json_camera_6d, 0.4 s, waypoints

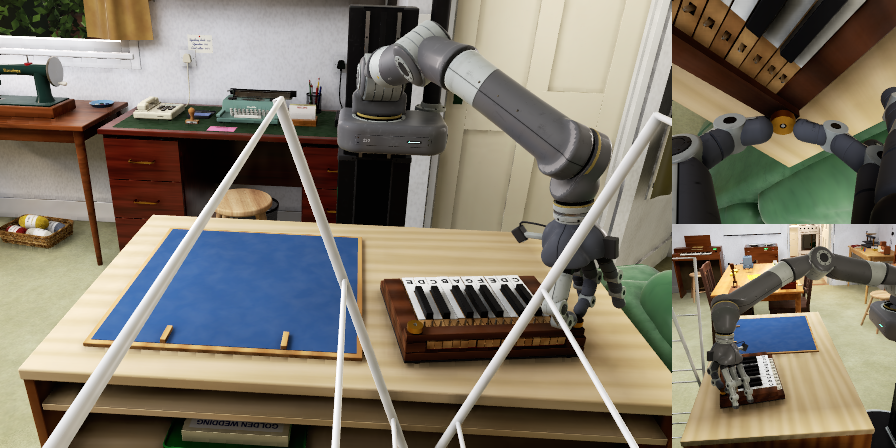R 396 156 897, 14 94 30, 73 -31 61, 18, tips 0 -22 158, 30 100 174, 0 19 160, -30 100 174. Base. Camera 570, 3 -91 -42
{"arm": {"position": [0.396, 0.156, 0.897], "rotation": [-0.669, -0.134, 0.731, 0.729, -0.308, 0.611], "gripper": 0.018, "thumb": [0.000, -0.022, 0.158], "index": [0.030, 0.100, 0.174], "middle": [0.000, 0.019, 0.160], "ring": [-0.030, 0.100, 0.174]}, "base": [0.000, 0.000, 0.000]}

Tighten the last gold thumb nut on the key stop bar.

{"arm": {"position": [0.397, 0.157, 0.898], "rotation": [-0.081, -0.222, 0.972, 0.996, -0.051, 0.071], "gripper": 0.003, "thumb": [0.000, -0.013, 0.154], "index": [0.030, 0.098, 0.175], "middle": [0.000, 0.004, 0.153], "ring": [-0.030, 0.095, 0.176]}, "base": [0.000, 0.000, 0.000]}
